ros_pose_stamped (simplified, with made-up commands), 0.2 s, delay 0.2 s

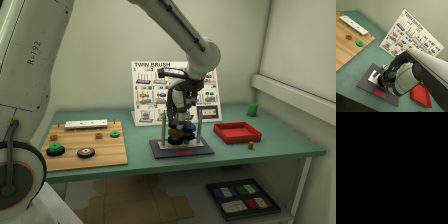R 627 126 114, 0 0 -100, 54 84 0, 51, tips 21 31 176, 33 103 178, 9 103 177, -15 61 79, -31 60 72. Base. Camera 8 -399 459, 69 63 -36, 69 -72 5
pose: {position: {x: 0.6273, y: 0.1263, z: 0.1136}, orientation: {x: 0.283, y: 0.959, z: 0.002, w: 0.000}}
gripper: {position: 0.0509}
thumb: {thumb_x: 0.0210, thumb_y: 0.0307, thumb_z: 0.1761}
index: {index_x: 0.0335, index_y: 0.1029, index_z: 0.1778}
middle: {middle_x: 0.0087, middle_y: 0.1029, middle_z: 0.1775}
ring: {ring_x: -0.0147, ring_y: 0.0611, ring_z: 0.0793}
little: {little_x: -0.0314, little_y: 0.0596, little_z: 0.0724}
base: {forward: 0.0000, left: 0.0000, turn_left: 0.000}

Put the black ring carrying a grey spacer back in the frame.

pose: {position: {x: 0.6273, y: 0.1268, z: 0.1136}, orientation: {x: 0.283, y: 0.959, z: 0.002, w: 0.000}}
gripper: {position: 0.0599}
thumb: {thumb_x: 0.0209, thumb_y: 0.0246, thumb_z: 0.1764}
index: {index_x: 0.0336, index_y: 0.1089, index_z: 0.1778}
middle: {middle_x: 0.0087, middle_y: 0.1088, middle_z: 0.1776}
ring: {ring_x: -0.0148, ring_y: 0.0608, ring_z: 0.0800}
little: {little_x: -0.0311, little_y: 0.0591, little_z: 0.0734}
base: {forward: 0.0001, left: 0.0001, turn_left: 0.000}
